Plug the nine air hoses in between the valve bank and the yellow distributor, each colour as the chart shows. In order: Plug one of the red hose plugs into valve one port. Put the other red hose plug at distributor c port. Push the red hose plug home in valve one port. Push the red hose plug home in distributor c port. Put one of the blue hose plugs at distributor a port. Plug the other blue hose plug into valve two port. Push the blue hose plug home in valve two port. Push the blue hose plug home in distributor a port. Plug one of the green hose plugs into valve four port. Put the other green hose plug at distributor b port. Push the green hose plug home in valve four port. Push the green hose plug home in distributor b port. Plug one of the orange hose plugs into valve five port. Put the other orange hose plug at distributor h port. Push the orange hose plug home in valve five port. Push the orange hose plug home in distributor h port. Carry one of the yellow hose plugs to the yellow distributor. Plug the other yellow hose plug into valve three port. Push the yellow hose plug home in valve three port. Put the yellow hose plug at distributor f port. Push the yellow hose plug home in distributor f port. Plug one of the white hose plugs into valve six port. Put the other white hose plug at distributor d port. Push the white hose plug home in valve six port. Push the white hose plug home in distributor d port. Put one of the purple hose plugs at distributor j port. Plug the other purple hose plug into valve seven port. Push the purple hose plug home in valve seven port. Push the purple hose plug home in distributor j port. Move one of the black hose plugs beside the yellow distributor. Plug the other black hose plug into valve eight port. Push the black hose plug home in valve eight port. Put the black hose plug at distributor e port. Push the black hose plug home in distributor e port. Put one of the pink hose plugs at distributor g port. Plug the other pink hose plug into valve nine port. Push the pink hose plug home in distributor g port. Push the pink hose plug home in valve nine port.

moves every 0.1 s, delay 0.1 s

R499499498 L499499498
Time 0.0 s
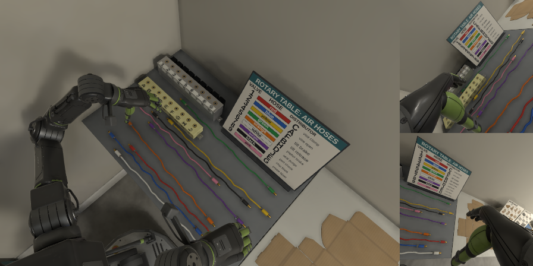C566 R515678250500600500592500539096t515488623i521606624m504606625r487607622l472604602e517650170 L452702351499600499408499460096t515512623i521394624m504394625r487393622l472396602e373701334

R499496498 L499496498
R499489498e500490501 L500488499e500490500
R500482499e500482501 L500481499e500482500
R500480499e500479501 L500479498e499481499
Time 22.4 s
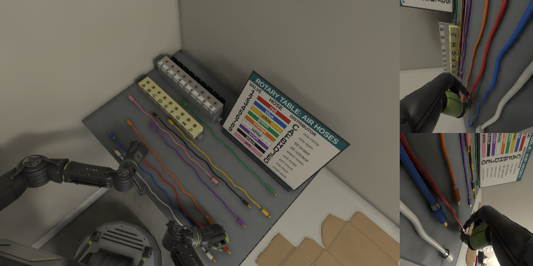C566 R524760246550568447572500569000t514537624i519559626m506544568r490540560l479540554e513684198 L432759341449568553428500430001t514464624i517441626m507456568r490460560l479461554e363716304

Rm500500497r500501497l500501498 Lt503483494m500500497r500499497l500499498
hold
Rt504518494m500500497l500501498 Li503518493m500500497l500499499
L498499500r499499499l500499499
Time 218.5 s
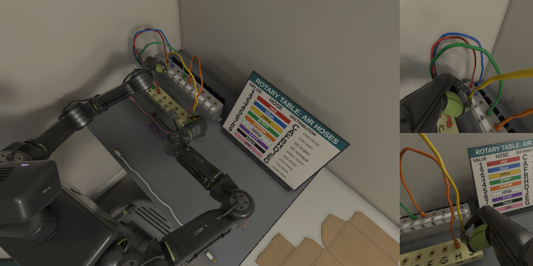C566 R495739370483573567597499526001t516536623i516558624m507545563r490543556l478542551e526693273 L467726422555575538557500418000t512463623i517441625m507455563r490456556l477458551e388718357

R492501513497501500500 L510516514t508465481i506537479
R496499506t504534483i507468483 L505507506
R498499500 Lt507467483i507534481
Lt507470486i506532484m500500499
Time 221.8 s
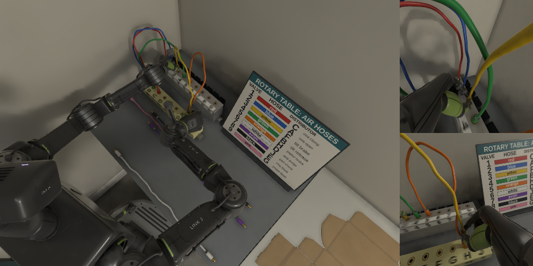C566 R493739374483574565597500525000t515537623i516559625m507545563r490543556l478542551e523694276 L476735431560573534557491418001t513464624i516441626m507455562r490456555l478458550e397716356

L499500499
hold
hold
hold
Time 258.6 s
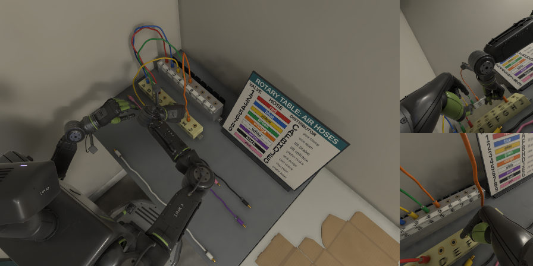C566 R476745386486574566598519499000t507556620i520535619m506549571r490540560l479539554e501704292 L438722365570559540450581468013t515473624i515433625m506457574r490460566l478461559e352754291

Rl500500498
Rm500500497r500501497l500501498
Rl500501498
hold
Rt513527484r500501499l500501499
Rl500501499
Rr500502499
Ri504481486
hold
Rr499501500
hold
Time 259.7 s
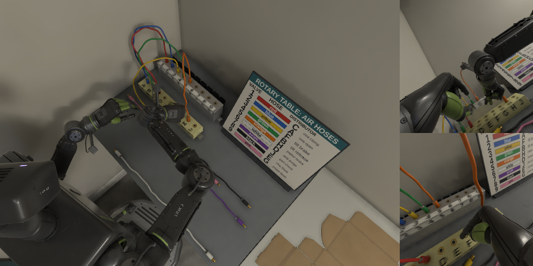C566 R476745386486574566598519499000t507558619i520532617m506551570r490543556l478541551e501704292 L438722365570559540450581468013t515473624i515433625m506457574r490460566l478461559e352754291

hold
hold
hold
hold
hold
hold
hold
hold
hold
hold
hold
hold
hold
hold
hold
hold
hold
hold
hold
hold
hold
hold
hold
hold
hold
hold
hold
hold
hold
Ri504483487
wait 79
Ri504484488
hold
hold
hold
hold
hold
hold
hold
hold
hold
hold
hold
hold
R496494487499497501500t513526485m500499499 L501501502498500502500t500497500i500503500
R491489475497494502500t511517491i502491493m500498500r500499501l500500501 L501504505496499504500i500504499e502500511
R487486465496492503500t509494501i498511503m500496501r500499502l501499505 L501507508494498506500i500502500e501500516
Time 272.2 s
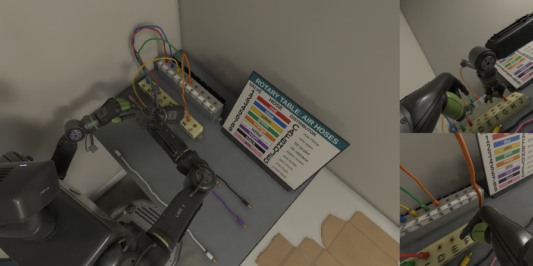C566 R474743381483575564598521502000t507558619i520533618m506551570r490543556l478541551e504704290 L438724367568562539448578465010t515471624i516436625m506457574r490460566l478461559e352754293

R486483459495490503500t506475505i495530508m500495504r501497506 L501508511493497507500t500495499i500505499m500500499e506500518
R491483460493487503500t505476504i496527507m500496502r500498508l501498507 L501508512493497508500t500501500i500498500m499500500e511501517
R498484464492485504500t504474505i496527507m500497502r500499506l500499504 L502509511493498508500t500495499i500505499m500500499r500500499
R505486469492484505500t506483503m500498500r500500504l500499503 L502509512493498508500t500502501i500498501m500500501r500501500
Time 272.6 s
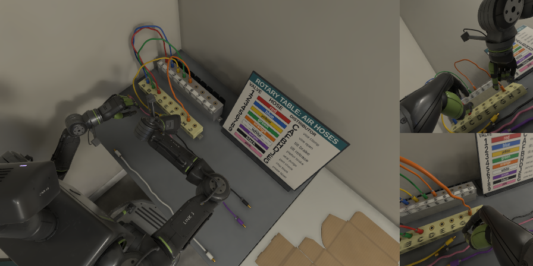C566 R470736364468579552595526518003t511535623i516560625m506546574r490540564l479539558e515702282 L438728372559573533442568455007t515468624i516438625m506456574r490460566l478461559e356754301

R509488472492484505500t504492501 L501509512493498508500r500500501
R510488474492485505500m500499500 L501509512493497508500r500500501
R510488475492485504500e520488478 L501509512493497508500
R510488476492484504500i500501500e518487479 L501509512492498508500
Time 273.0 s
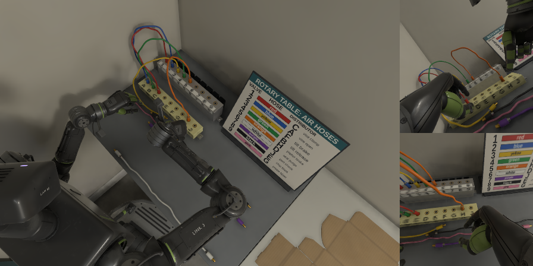C566 R473731352453582533586536535013t515527624i515566626m506544574r490540566l479539559e525698272 L438733378549583526436554445008t515470625i516436626m506457575r490460566l478461559e360753309

R510489477491484505500e516490479 L501509512492498508500
R512490479491485505500e513492481 L502511512493497508500
R513491482492485504500e510491485 L503512512493497508500
R514492485492485504500 L504514511493498508500
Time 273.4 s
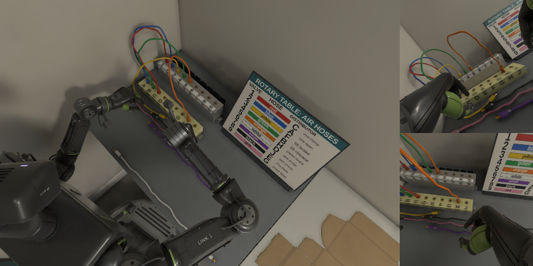C566 R478728343443581513575546547013t515527624i515566626m506544574r490540566l479539559e530695265 L439738382539590518433541438008t515470625i516436626m506457575r490460566l478461559e363752315

R516493489492485504500 L505515511493498508500
R517494491492485504500 L505516511493497508500
R516494491492485505500 L505516511493497507500
R516493491492485505500 L505516511493498507500
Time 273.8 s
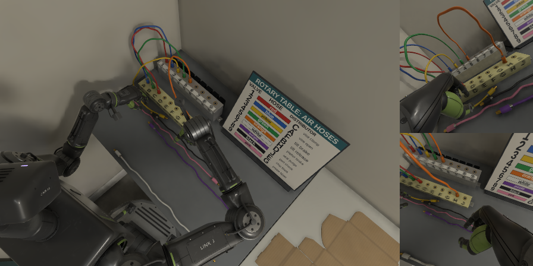C566 R486725337437576486557558557013t515527624i515566626m506544574r490540566l479539559e533691261 L441747388526596507432524431008t515470625i516436626m506457575r490460566l478461559e369750324

R515494492493485504500 L505515511493498507500
R512495493495488503500 L504512509494498506500
R509496495496492502500 L503509506496498505500
R504497496498495501500
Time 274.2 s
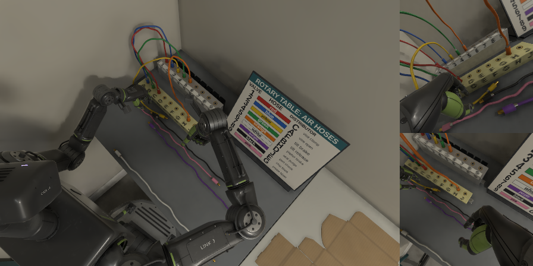C566 R492723334437571468544566561013t515527624i515566626m506544574r490540566l479539559e533690262 L442753392517599498432510427008t515470625i516436626m506457575r490460566l478461559e373747329

R500498498499498500500
L499499499
hold
hold
